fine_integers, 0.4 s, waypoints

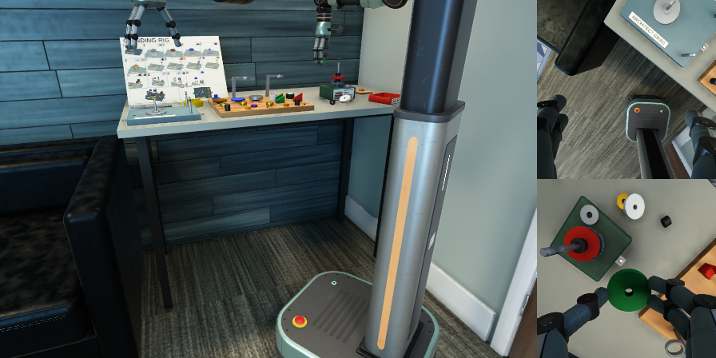R 463 -506 1018, 0 0 -100, -16 99 0, 41, tips 0 -28 146, 12 31 147, -12 30 147. L 563 239 1105, 0 0 -100, 0 -100 0, 126, tips 0 75 145, 12 -74 147, -12 -74 147. Base. Camera -300 840 1124, 57 -72 -39, -79 -62 -1
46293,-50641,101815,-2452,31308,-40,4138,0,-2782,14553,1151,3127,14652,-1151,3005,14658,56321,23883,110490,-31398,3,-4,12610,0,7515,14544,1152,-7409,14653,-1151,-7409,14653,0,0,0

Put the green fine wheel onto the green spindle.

43870,-55274,105748,3995,31158,-35,2679,0,-1410,14165,1152,2044,14444,-1151,2008,14495,56287,23888,110511,-31396,3,-4,12610,0,7516,14543,1152,-7410,14652,-1151,-7410,14652,17,-9,-1
